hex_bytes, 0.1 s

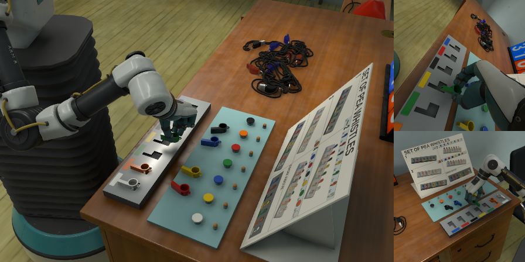R -56 636 709, 0 100 0, 49 0 87, 17, tips 15 31 124, 24 63 125, 7 63 125, -10 42 57, -22 41 52. Camera 701, 0 66 75, 100 0 0

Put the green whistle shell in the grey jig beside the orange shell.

83A75181B8027FA845F95800800800800800800800800800800800800800800800
